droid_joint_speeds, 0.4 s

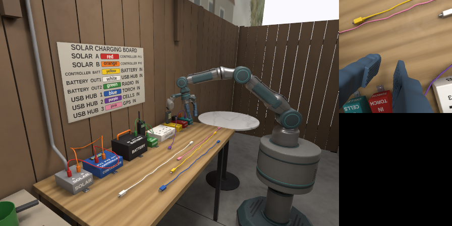R joints -32 44 60 1 90 57, 559 333 120, -23 -11 -97, 41 89 -20, 27. Torso joints 26. Base. Camera -200 1393 513, 65 -72 -27, -74 -67 0

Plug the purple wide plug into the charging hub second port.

[0.00, -0.01, 0.02, 0.00, -0.02, -2.04, 0.71, 0.000, 0.000, 0.000, 0.000]
